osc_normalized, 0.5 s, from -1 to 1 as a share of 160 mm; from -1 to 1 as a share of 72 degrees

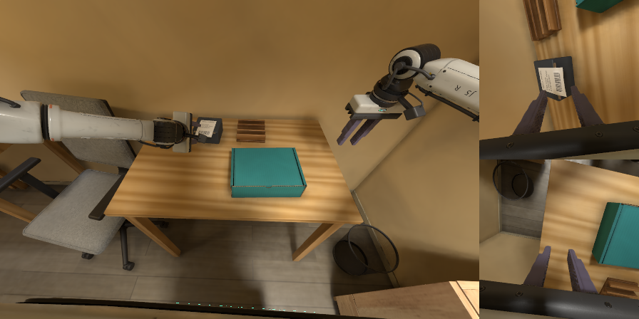R 595 -338 182, 14 2 -99, -6 100 1, 35. L 682 206 120, 76 -5 -65, -64 4 -76, 50. Base. Head 3 49. Camera 148 4 573, 66 3 -75, 5 -100 0

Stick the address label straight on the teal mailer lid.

[0.001, 0.001, 0.003, -0.004, -0.001, -0.003, 0.45, 0.045, -0.031, -0.048, 0.000, 0.000, 0.000, 0.22, 0.000, 0.000, 0.000, 0.000, 0.000]
